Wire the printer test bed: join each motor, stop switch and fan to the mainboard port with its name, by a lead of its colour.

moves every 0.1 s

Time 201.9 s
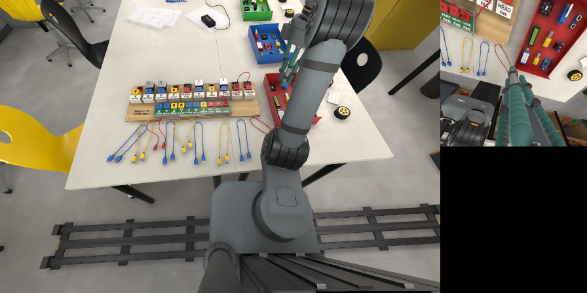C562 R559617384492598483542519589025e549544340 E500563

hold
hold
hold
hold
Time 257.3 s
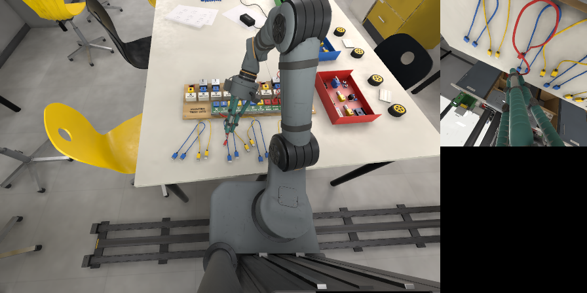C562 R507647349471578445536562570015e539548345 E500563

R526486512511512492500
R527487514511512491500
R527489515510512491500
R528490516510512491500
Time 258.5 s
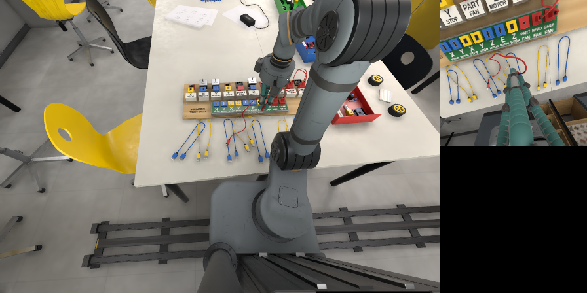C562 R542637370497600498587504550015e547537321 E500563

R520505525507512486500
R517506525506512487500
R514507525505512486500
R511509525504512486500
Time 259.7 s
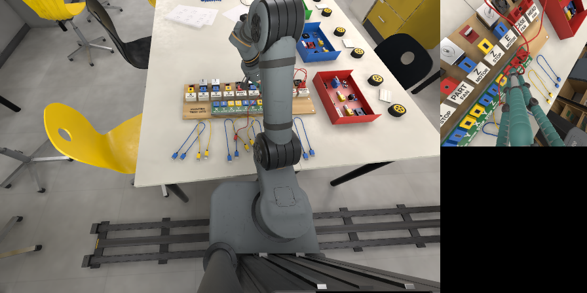C562 R553648398550587501587450504015e526550350 E500563

R500500500500500500500
hold
hold
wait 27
R500501500
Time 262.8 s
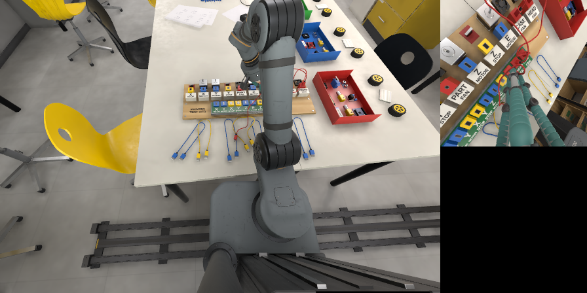C562 R553648398550587501587450504015e526550350 E500563

R500506500500500499500
R501511499500500498500
R500513499
R500512499500500499500
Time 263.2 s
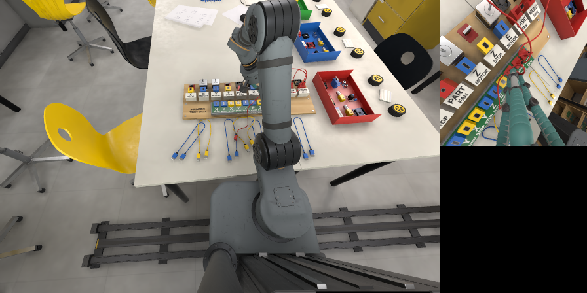C562 R553651398551586501586449504015e525552352 E500563

R500509500
R501506500
hold
hold
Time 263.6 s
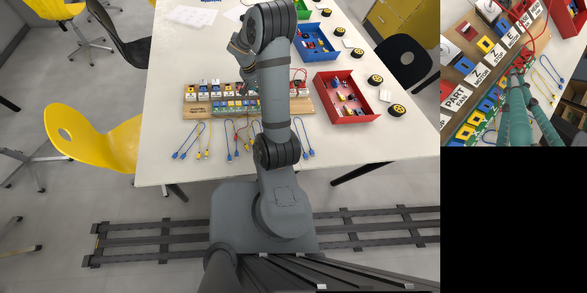C562 R553654398552585502585448504015e525553353 E500563

hold
R501506500
R501510500
R502512499
R502514499
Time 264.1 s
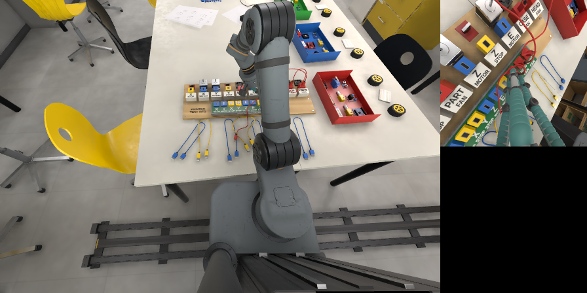C562 R553655398553585502585447503015e524554354 E500563

R502513500
R502510499
hold
R502509499
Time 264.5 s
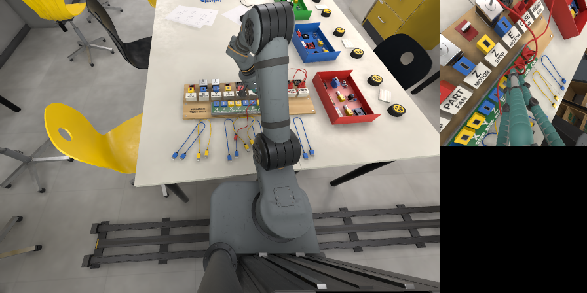C562 R553656398553585502585447503015e524554355 E500563

R501504499
R500499499
R500498499
hold
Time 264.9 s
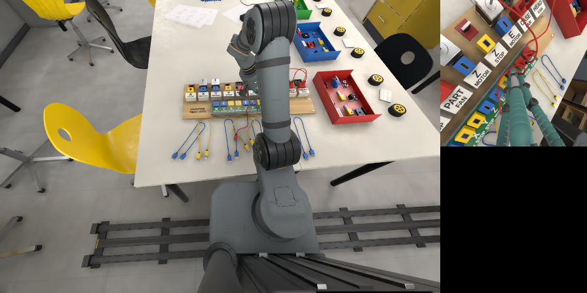C562 R553656397552586502586448504015e524554353 E500563

hold
hold
hold
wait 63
R499498499500500500510
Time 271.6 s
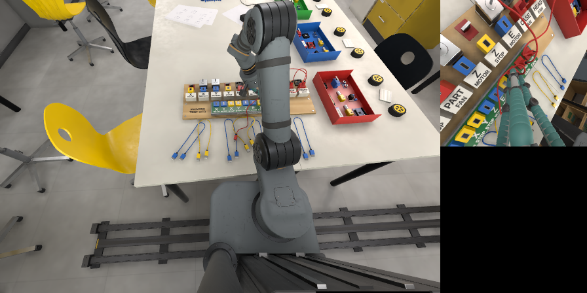C562 R553656397551586502586449504015e525554353 E500563

R499498499500500500505
hold
hold
R499500501500500500505
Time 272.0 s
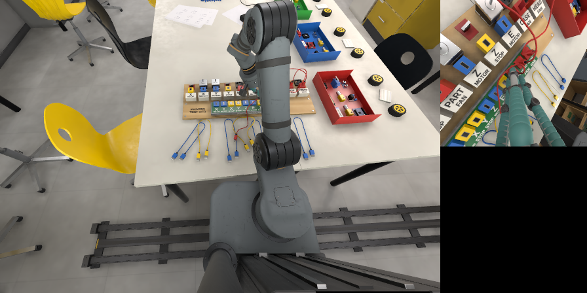C562 R553656397551586502586449504020e525554353 E500563

R497495500
R494490500500499500500
R490482499500498502500
R486476499499496505500
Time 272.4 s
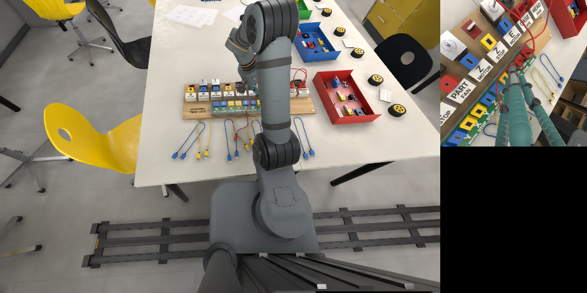C562 R550650397549587503587451505025e524551350 E500563

R484472497499493508500
R484473496499491511500
R484474495498490513500
R485476494497489514500
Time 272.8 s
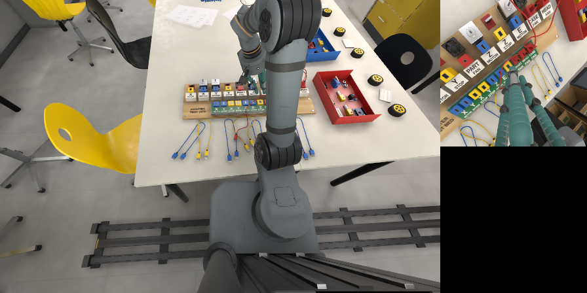C562 R542638395534594507592466519025e528544340 E500563

R485478493496489515500
R486481492495489515500
R487484491495488514500
R488487491495488514500
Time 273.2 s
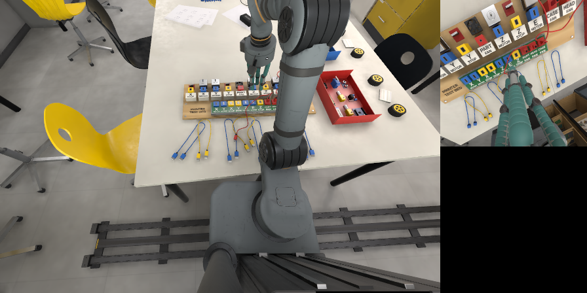C562 R536631391512599504592487537025e535540333 E500563

R488490489494489514500
R489492489493489514500
R489495488492488513500
R489498488492488513500
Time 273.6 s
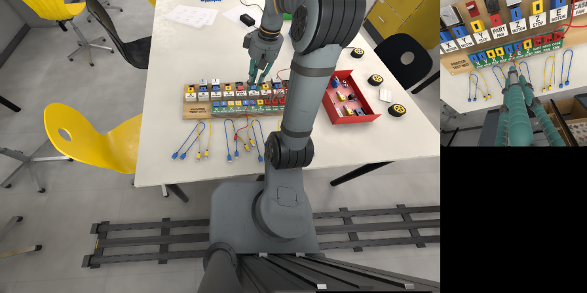C562 R531628386492599494585510552025e541540333 E500563

R490500487492489512500
R491502487491489512500
R491505487491488512500
R492508487490488511500
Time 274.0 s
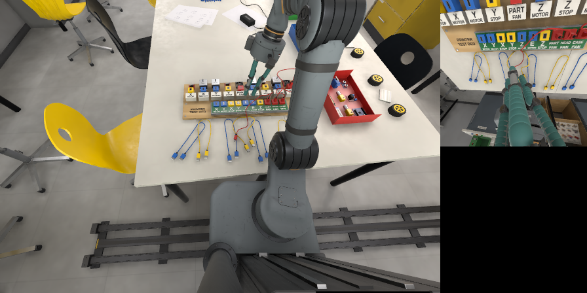C562 R527629381477595479571531563025e546543339 E500563

R492510486489489511500
R492512486489489510500
R493515487489488510500
R493517487489488510500
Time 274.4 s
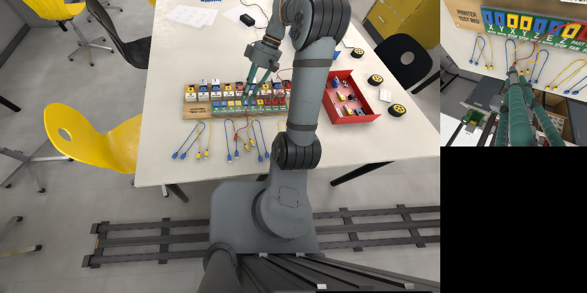C562 R524634375468585459553552567025e548550349 E500563

R494519487489489509500
R495521487488489508500
R495524488487488507500
R494526489487488507500
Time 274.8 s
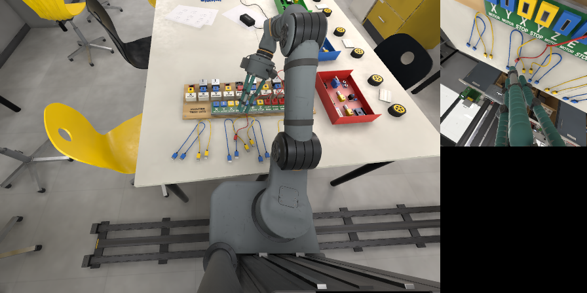C562 R521644370467572439534570563025e547562361 E500563

R495528489487489506500
R496529489487489506500
R497530491488489505500
R497528493489490504500
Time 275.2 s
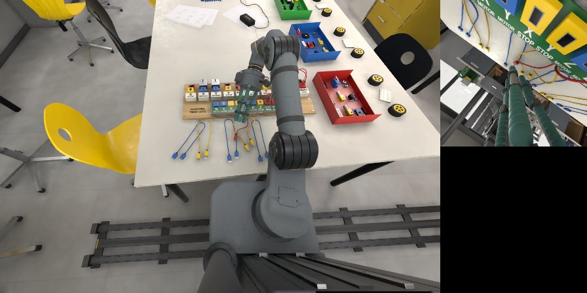C562 R519656366473555421518583552025e543582373 E500563

R498521495492493503500
R499513497496496502500
hold
R500501500
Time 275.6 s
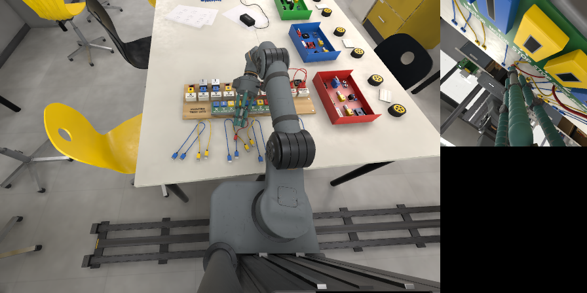C562 R519661365476550417513587548025e540594376 E500563

R500500500500500500500
hold
hold
R498499496501501495500
